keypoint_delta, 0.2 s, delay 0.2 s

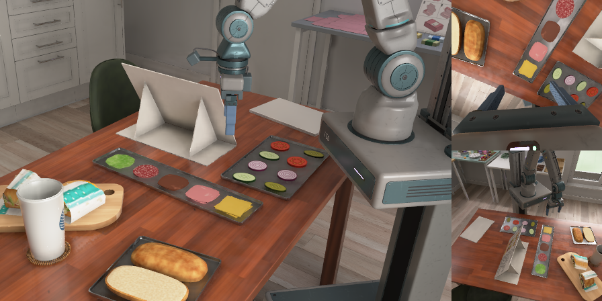R 33 469 1087, 1 100 0, -3 0 100, 96. Base. Camera 717, 2 45 89, 100 -5 0

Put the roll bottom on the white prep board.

R461540416485500507514501490 B500500500
